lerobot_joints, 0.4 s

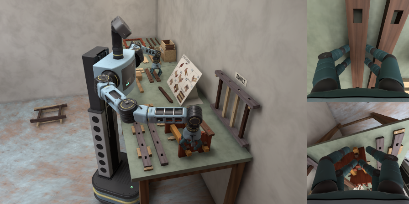R joints 84 42 -76 54 -87 97 -5, 582 -322 195, -6 21 -98, -96 -29 0, 35, tips 18 -25 131, 19 25 131, -19 8 131, -19 -8 131. L joints 100 122 -125 59 -80 64 148, 49 742 17, 0 0 -100, -85 -53 0, 29, tips 19 22 130, 19 -23 130, -19 -23 131, -19 22 130. Torso joints 713. Base. Camera 702 -1229 1010, -28 80 -53, 95 33 0
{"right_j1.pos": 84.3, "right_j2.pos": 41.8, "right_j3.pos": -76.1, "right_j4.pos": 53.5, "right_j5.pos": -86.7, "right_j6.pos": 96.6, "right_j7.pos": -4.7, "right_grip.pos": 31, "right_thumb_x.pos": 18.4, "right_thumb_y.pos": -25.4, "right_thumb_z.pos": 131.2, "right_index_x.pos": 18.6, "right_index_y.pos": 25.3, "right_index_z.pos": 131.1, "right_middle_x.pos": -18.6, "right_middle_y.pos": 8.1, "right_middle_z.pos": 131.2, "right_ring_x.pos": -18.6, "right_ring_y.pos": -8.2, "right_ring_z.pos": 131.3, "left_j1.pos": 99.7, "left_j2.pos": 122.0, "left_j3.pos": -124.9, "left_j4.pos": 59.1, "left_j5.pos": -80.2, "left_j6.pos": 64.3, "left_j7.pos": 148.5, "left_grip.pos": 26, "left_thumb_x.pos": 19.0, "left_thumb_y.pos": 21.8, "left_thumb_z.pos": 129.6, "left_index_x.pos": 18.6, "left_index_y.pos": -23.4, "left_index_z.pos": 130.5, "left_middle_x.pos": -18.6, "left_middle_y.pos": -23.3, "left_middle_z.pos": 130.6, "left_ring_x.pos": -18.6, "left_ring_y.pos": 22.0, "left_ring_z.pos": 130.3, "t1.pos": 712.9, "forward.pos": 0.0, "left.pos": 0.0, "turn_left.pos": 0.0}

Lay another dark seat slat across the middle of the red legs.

{"right_j1.pos": 84.2, "right_j2.pos": 41.9, "right_j3.pos": -76.1, "right_j4.pos": 53.5, "right_j5.pos": -86.7, "right_j6.pos": 96.5, "right_j7.pos": -4.8, "right_grip.pos": 31, "right_thumb_x.pos": 18.4, "right_thumb_y.pos": -25.4, "right_thumb_z.pos": 131.3, "right_index_x.pos": 18.6, "right_index_y.pos": 25.7, "right_index_z.pos": 131.0, "right_middle_x.pos": -18.6, "right_middle_y.pos": 8.7, "right_middle_z.pos": 131.0, "right_ring_x.pos": -18.6, "right_ring_y.pos": -7.7, "right_ring_z.pos": 131.9, "left_j1.pos": 88.5, "left_j2.pos": 129.3, "left_j3.pos": -105.8, "left_j4.pos": 74.0, "left_j5.pos": -84.2, "left_j6.pos": 73.9, "left_j7.pos": 152.1, "left_grip.pos": 13, "left_thumb_x.pos": 18.9, "left_thumb_y.pos": -5.5, "left_thumb_z.pos": 116.5, "left_index_x.pos": 18.6, "left_index_y.pos": 19.6, "left_index_z.pos": 105.5, "left_middle_x.pos": -18.6, "left_middle_y.pos": 19.2, "left_middle_z.pos": 105.3, "left_ring_x.pos": -18.6, "left_ring_y.pos": -19.1, "left_ring_z.pos": 105.6, "t1.pos": 714.2, "forward.pos": 0.0, "left.pos": 0.1, "turn_left.pos": 0.0}
